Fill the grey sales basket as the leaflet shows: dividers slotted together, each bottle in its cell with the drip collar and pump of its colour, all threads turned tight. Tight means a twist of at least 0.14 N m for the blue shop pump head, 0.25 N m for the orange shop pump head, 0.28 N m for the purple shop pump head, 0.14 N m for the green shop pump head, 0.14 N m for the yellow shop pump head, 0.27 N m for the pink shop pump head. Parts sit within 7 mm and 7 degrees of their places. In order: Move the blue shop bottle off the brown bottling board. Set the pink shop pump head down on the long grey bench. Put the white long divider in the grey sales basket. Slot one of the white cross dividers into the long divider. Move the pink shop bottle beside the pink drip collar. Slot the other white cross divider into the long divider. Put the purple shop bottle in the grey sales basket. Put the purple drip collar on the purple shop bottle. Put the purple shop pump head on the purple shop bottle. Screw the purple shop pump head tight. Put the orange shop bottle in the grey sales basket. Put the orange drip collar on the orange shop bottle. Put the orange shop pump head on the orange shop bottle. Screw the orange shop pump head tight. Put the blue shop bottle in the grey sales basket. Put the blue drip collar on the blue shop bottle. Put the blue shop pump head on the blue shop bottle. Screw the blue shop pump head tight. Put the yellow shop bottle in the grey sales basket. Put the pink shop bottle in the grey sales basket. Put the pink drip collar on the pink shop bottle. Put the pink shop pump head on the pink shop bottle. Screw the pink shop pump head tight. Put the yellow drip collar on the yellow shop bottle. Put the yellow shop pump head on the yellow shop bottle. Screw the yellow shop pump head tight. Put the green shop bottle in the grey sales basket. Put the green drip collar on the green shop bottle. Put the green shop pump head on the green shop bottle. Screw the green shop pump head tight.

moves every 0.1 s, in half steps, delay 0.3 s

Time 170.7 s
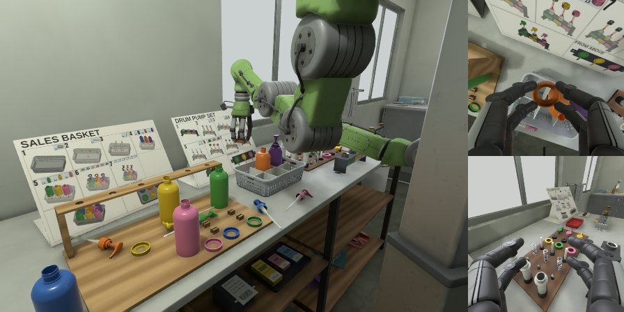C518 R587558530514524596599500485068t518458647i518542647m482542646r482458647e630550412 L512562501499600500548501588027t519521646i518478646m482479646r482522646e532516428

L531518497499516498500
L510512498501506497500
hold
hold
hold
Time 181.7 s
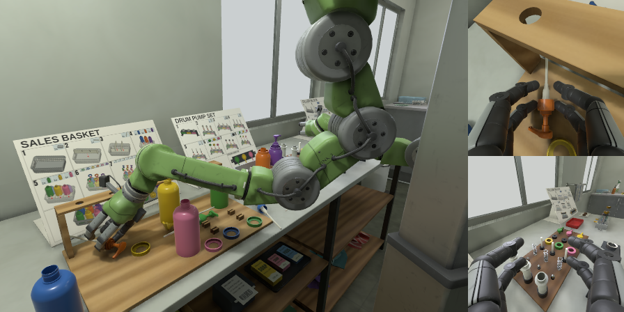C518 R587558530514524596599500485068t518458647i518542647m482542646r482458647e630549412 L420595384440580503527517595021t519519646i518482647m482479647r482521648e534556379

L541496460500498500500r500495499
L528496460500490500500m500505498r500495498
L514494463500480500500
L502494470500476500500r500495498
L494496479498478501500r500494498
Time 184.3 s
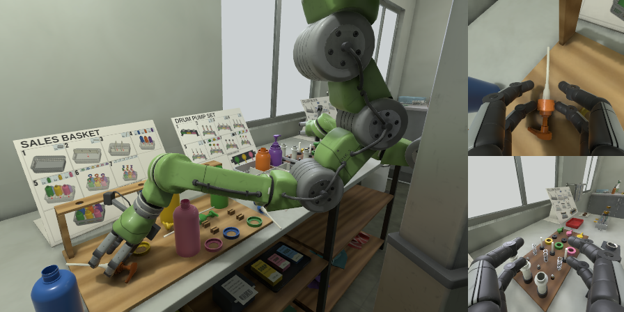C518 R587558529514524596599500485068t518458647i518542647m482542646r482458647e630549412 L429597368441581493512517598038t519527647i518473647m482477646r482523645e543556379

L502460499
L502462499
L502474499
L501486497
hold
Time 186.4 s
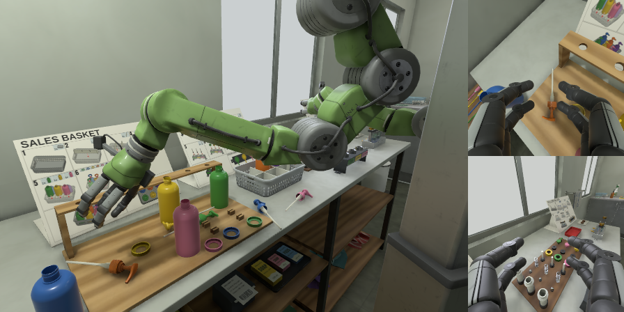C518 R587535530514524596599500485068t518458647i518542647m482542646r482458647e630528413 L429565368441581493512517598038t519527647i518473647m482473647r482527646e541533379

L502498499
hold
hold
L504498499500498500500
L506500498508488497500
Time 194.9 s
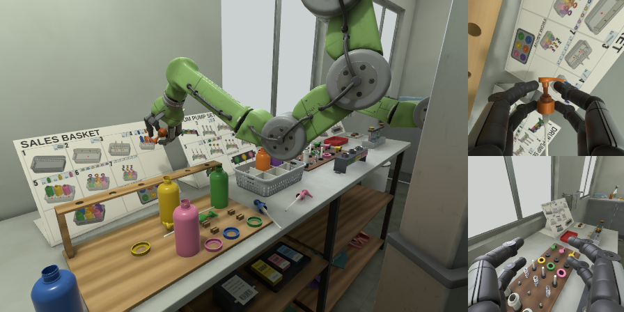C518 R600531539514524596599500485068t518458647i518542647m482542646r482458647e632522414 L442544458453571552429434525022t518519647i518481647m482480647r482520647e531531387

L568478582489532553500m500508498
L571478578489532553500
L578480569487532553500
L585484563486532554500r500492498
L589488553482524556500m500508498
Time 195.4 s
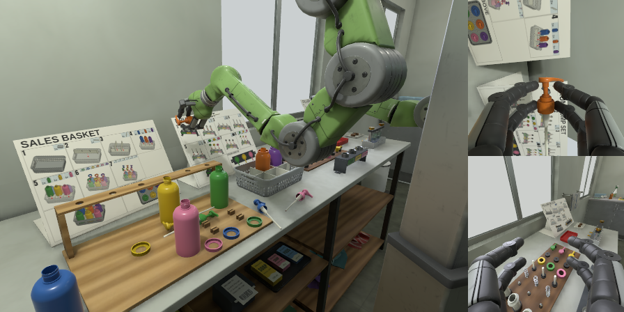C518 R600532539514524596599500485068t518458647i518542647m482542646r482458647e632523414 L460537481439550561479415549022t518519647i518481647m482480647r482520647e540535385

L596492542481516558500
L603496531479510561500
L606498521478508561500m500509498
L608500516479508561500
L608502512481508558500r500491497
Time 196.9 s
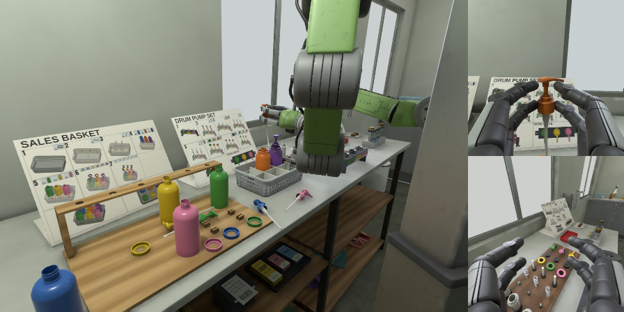C518 R600532539514524596599500485068t518458647i518542647m482542646r482458647e632523414 L531535500432488573573500568022t518519647i518481647m482481647r482520647e545540383

hold
Lm500510496r500489497
L497500499
L495500498
L497500497
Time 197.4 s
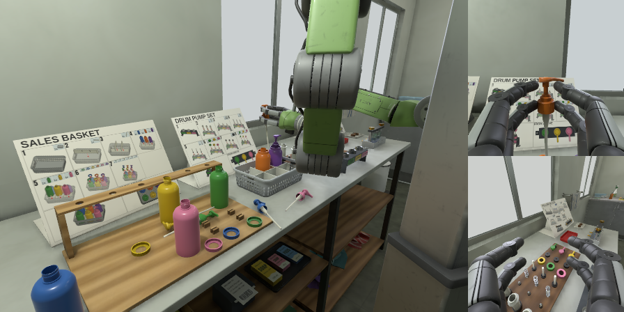C518 R600532539514524596599500485068t518458647i518542647m482542646r482458647e632523414 L531535500432488573573500568022t518519647i518481647m482481647r482520647e545540383

hold
Lm500509497r500488496e503516503
Le503516503
Re500498500 Le501514502
hold
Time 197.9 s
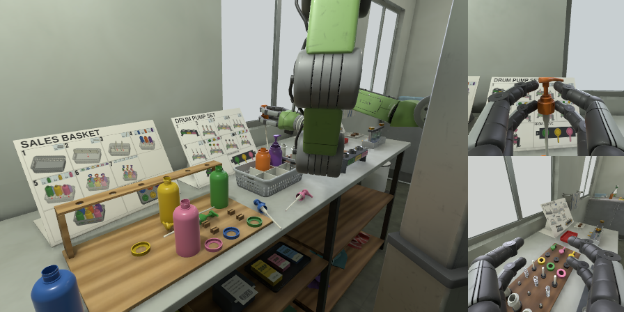C518 R600532539514524596599500485068t518458647i518542647m482542646r482458647e632523414 L530536500432488573573500568022t518519647i518481647m482481646r482520647e545540383

L498498501501498502500
L494496506500498506500r500488496
L492500507501500508500
L492500507501500508500
L493500505500498506500
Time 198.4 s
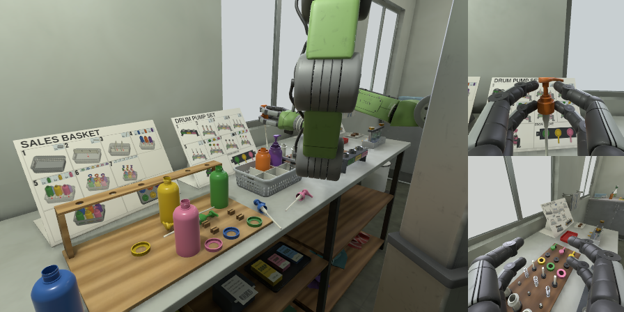C518 R600532539514524596599500485068t518458647i518542647m482542646r482458647e632522414 L529536501432486572572502569022t518519647i518481647m482481646r482520647e545542384

hold
L501498497501500502500m500510498
Lr500487496
hold
Lm500511497
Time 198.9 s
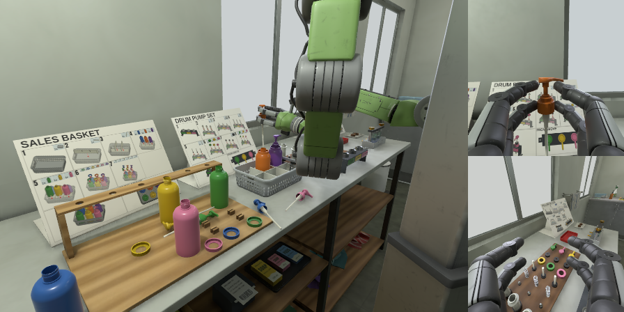C518 R600532539514524596599500485068t518458647i518542647m482542646r482458647e632522414 L528536503432483571572505569022t518519647i518481647m482481646r482520647e546542385

L499500498
hold
L502504499m500512496
L504508499r500489496
L502512499
L501514497m500513496
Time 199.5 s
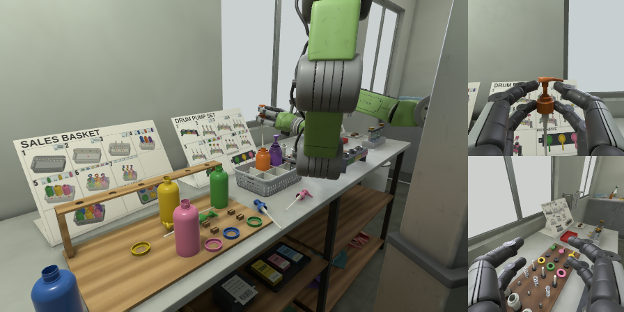C518 R600532539514524596599500485068t518458647i518542647m482542646r482458647e632522414 L528536503432482571572505569022t518519647i518481647m482480647r482519647e546543385

L501516496
L502522495
L502536495
L502550495
L502564495m500513495
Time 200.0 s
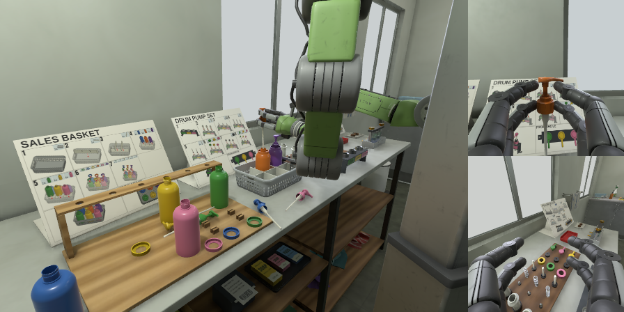C518 R600532539514524596599500485068t518458647i518542647m482542646r482458647e632522414 L529540503432482571572505569022t518519647i518481647m482480647r482519647e546543385

L504570492
L504562492
L502550495
L502540495
L502530495
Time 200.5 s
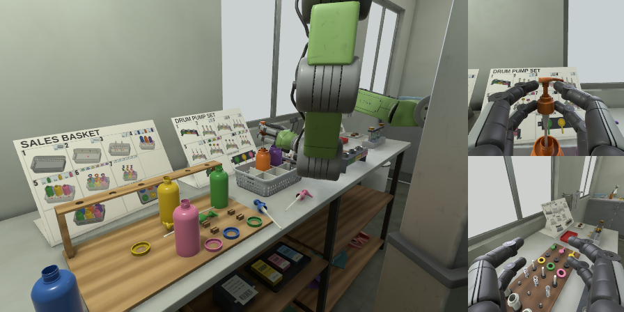C518 R600532539514524596599500485068t518458647i518542647m482542646r482458647e632522414 L529556501432482571572505569022t518519647i518481647m482481646r482520647e547544388

hold
hold
L499500498
L499504498m500512496
L502508499r500487495
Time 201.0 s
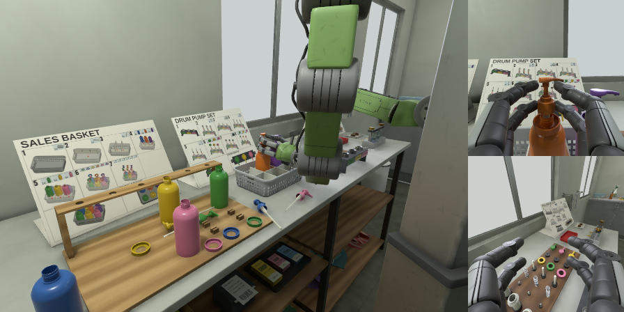C518 R600532539514524596599500485068t518458647i518542647m482542646r482458647e632522414 L530564501432482571572505569022t518519647i518481647m482481646r482520647e548544390

L502508499
L502508499
L499510498
L499510498
hold
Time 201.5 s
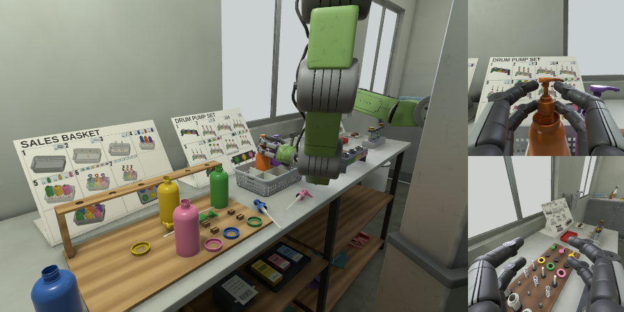C518 R600532539514524596599500485068t518458647i518542647m482542646r482458647e632522414 L530566501432482571572505569022t518519647i518481647m482481646r482520646e548544391

hold
Lm500512497
hold
Lt500503500i500498500m500509497r500489496
Lt500509500i500492500m500503497r500496497
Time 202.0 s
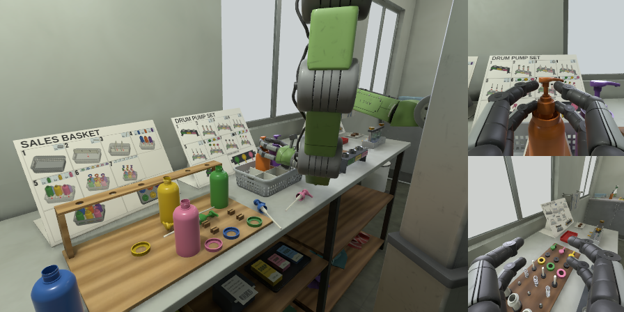C518 R600532539514524596599500485068t518458647i518542647m482542646r482458647e632522414 L530568501432482572572505569022t518519647i518481647m482481646r482520646e548544391

Lt500514500i500487500m500495498r500504498
Lt500517500i500483500m500487499r500512499
Lt500514500i500485500m500482500r500518500
L501500497m500483501r500518501
Lr500512501
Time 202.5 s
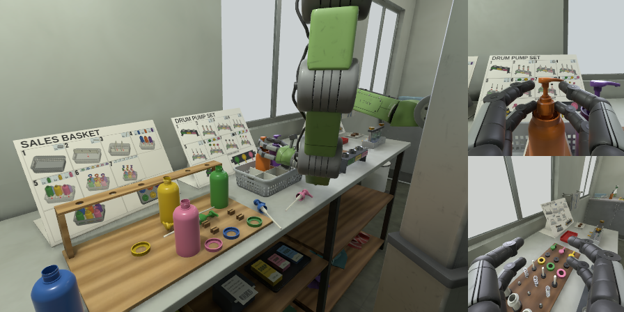C518 R600532539514524596599500485068t518458647i518542647m482542646r482458647e632522414 L530568501432482571572505569047t518532647i518469647m482476645r482523645e548544391

Lr500506501
L502498495
L513496483i500499500
L525494470
L531486463
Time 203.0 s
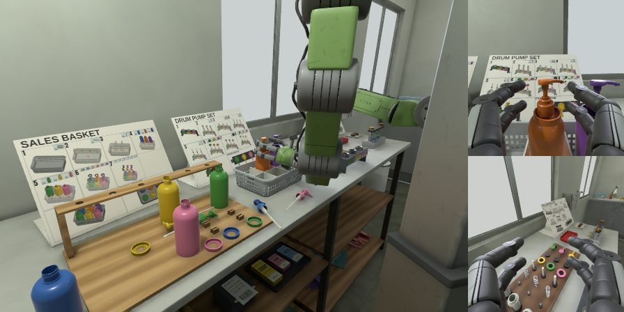C518 R600532539514524596599500485068t518458647i518542647m482542646r482458647e632522414 L530568501432483572572505569065t518541647i518460647m482460646r482541646e548545391

L532474465501500497500
L523452475501504491500
L510438486501506480500
L500446494503510463500
L497462497502516446500
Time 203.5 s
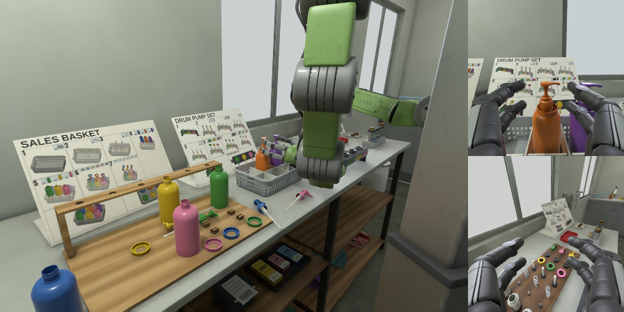C518 R600532539514524596599500485068t518458647i518542647m482542646r482458647e632522414 L537562493433485573573502568066t518541647i518459647m482460646r482541646e546545383

L495472498501520438500
R500498494 L495474498502520435500
R499498475498498501500 L495474498502520435500
R496502453498496501500 L495474498502518435500
R486510431498492501500 L497478497503512437500
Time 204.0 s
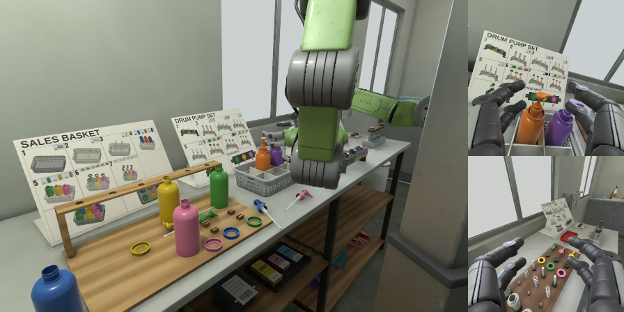C518 R600532539514524596599500485068t518458647i518542647m482542646r482458647e632522414 L537553493442512581575469558066t518541647i518459647m482460646r482541646e541542373

R476518417498490501500 L496486499501502438500
R464534419500488500500 L496492501495484440500
R453548430500486500500 L495496504490470444500
R445558441500484500500 L496500508487464445500
R439562450500486500500 L495502508486464443500
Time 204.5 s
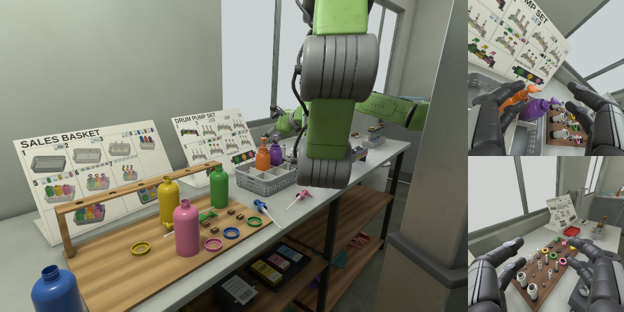C518 R594536521506526596600500493068t518458647i518542647m482542646r482458647e640523402 L536548493465542584542427554066t518541647i518459647m482459646r482541646e541539367

R438564452500486500500 L494502506487464445500
R437564450500486500500 L491502505487464445500
R437564449500486500500 L491500503487464445500
R437562450500486500500 L492500503487462445500
R439562450500486500500 L493502505485456452500
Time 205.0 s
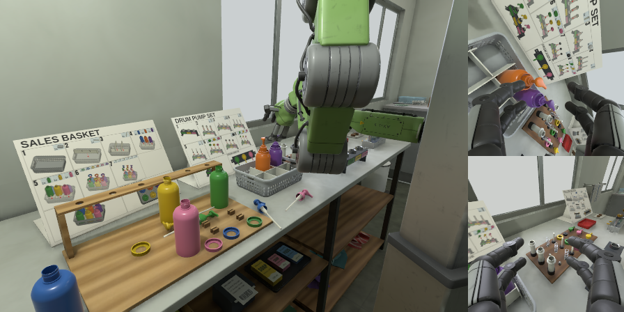C518 R577553506494526596600500506068t518458647i518542647m482542646r482458647e642528400 L534550494469569566481428567066t518541647i518459647m482459646r482541646e544537383

R439562450500486500500 L493504505483452459500
R437562450498486501500 L494502506481448466500
R436560453498486501500 L494502506477444472500
R426548465500486500500 L494502506475444473500
R413534478501486502500 L493502505477444472500
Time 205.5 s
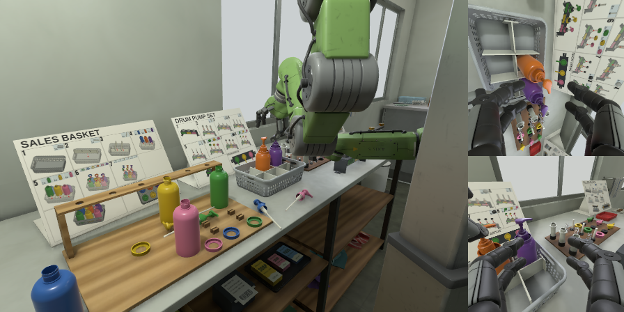C518 R560571493482526595598500518068t518458647i518542647m482542646r482458647e638533402 L532552496479588543428456554066t518541647i518459647m482459646r482541646e544532400

R409518490501486502500 L491502505477442472500
R418508502502486499500 L491504505477444472500
R443508514 L495502504480446473500
R470512517 L497502503481450477500
R490506512498498501500 L496508501486466484500e484474527
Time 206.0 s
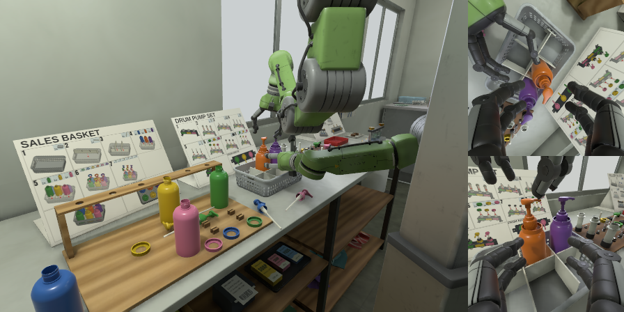C518 R537579488471524593595500530068t518458647i518542647m482542646r482458647e623535407 L530553497489599513402487512066t518541647i518459647m482459646r482541646e541522418

L498514501493482492500e490486512
hold
R505500496 L503502497
hold
hold
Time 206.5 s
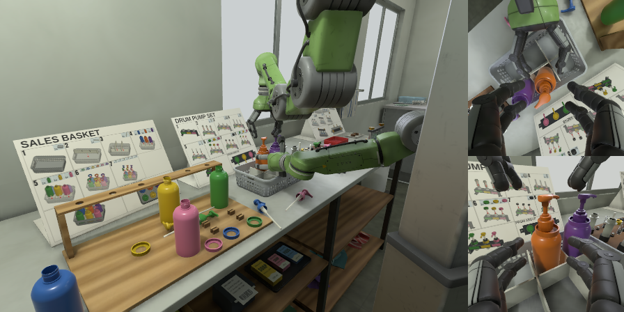C518 R532581491470524592595500531068t518458647i518542647m482542646r482458647e618534409 L529556498500600500401500485066t518541647i518459647m482459646r482541646e538517424

hold
L499498498499500498500
L501498497499496498500t500494500i500506500m500506501r500494501
L501498497500488500500t500489500i500511500m500511501r500489501
L504508499501488502500t500488500i500512500m500512500r500488500
L506522498t500492498i500511498m500511498r500489498e504508499
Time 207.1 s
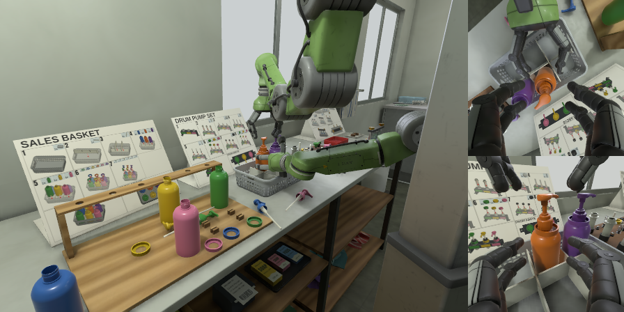C518 R533581491469524592595500531068t518458647i518542647m482542646r482458647e618534409 L529556497501600500401501485066t518541647i518459647m482460646r482541646e538517424

L506536498500498500500t500498500i500501500m500502500r500498500e502512493
L504546499t500495499i500506499m500506499r500494499
L502546499t500487497i500517495m500517495r500483495
L501542497t500498500i500504500m500504500r500496500
L501530497t500504501i500496501m500495501r500505501
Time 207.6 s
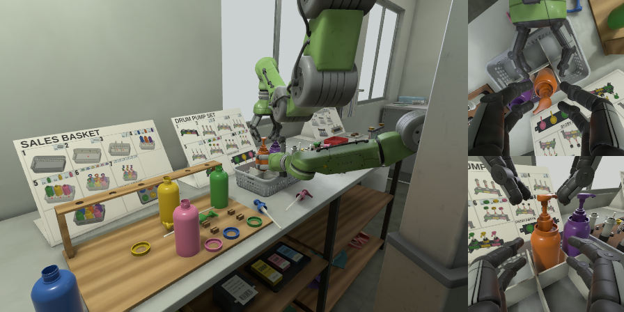C518 R533581491469524592595500531068t518458647i518542647m482542646r482458647e618534409 L530562497500600500402500478041t518529646i518472646m482472646r482528646e538520423

L503514497i500490503m500489504r500511503
Lm500490503r500509502
Lm500497501r500503501
hold
Lr500499500
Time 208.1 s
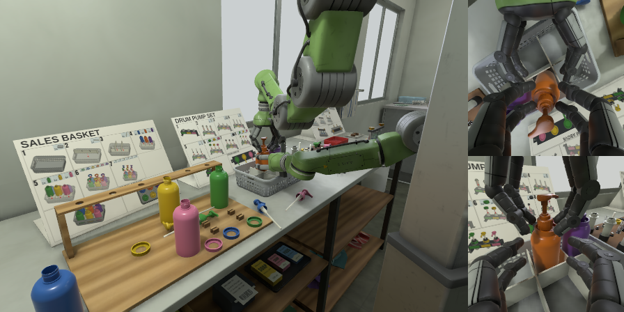C518 R533581491469524592595500531068t518458647i518542647m482542646r482458647e618534409 L530570497500600500402500478038t518527646i518474646m482473646r482527646e539524422

R501498497
L503496497
hold
hold
hold
Lt500495500i500505500m500506500r500494500
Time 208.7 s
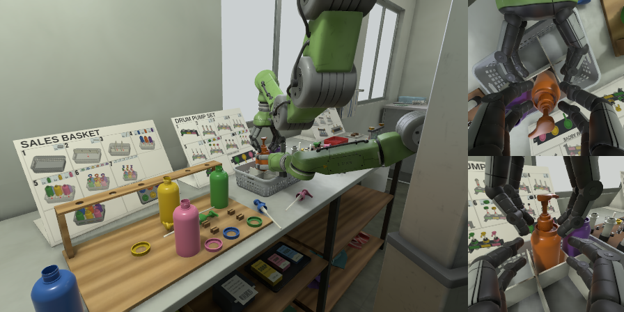C518 R533581491469524592595500531068t518458647i518542647m482542646r482458647e618534409 L530570497500600500402500478039t518528646i518472646m482471647r482529647e539524422

hold
Li500505500m500506500r500494500
Lt500495500i500505500m500506500r500494500
Lt500497499i500504499m500505498r500495498
Lt500488496i500517494m500518493r500482493
Lt500481492i500527487m500529486r500471486
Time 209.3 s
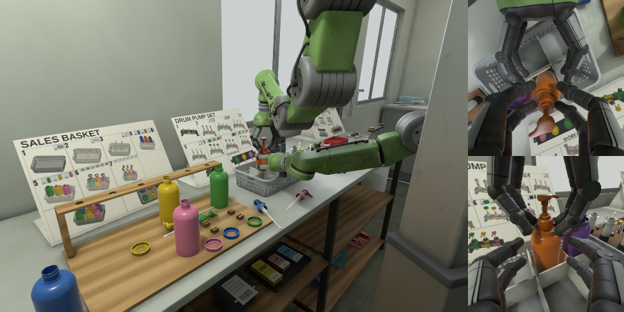C518 R532581491469524592595500531068t518458647i518542647m482542646r482458647e618534409 L530570497500600500402500478028t518522646i518478646m482478647r482522647e539524422

Lt500482492i500526488m500530486r500471486
Lt500493497i500512495m500525489r500475489
Lt500511505i500484507m500500501r500500501
L504498499500492500500t500512505i500483507
L506498500500476500500t500509504i500485506m500500501r500500501
